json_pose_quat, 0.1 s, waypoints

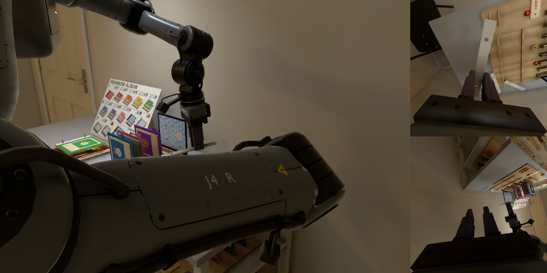R 425 -204 246, 37 78 -50, -91 43 0, 23. L 406 172 211, 10 0 -99, 0 100 0, 19. Base. Camera 131 -673 555, 31 89 -34, 94 -34 -1
{"right": {"position": [0.425, -0.204, 0.246], "rotation": [0.423, -0.464, 0.731, 0.269], "gripper": 0.023}, "left": {"position": [0.406, 0.172, 0.211], "rotation": [0.051, 0.002, 0.999, 0.001], "gripper": 0.019}, "base": [0.000, 0.000, 0.000]}

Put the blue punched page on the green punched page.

{"right": {"position": [0.424, -0.205, 0.247], "rotation": [0.422, -0.459, 0.732, 0.273]}, "left": {"rotation": [0.051, 0.003, 0.999, 0.001], "gripper": 0.015}, "base": [-0.004, 0.008, 0.047]}
